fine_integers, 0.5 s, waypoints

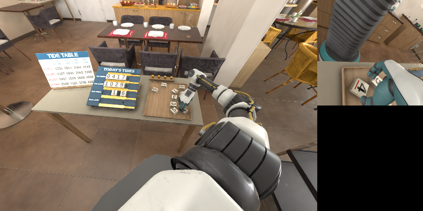R 306 -513 57, 0 1 -100, -10 99 1, 50, tips 15 14 124, 24 79 125, 7 80 125, -10 40 66, -21 39 60. Base. Head -40 50. Camera 69 -55 674, 47 -41 -78, -64 -77 2
30581,-51313,5741,1642,-31371,-98,5034,1458,1413,12443,2396,7941,12518,667,7953,12536,-981,4028,6574,-2100,3950,5965,0,0,0,-6974,8718

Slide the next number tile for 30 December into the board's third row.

29988,-51437,5871,1654,-31410,-95,5026,1465,1348,12453,2397,7992,12523,663,8013,12543,-983,4028,6584,-2154,3951,5885,-42,-2,-7,-6951,8702
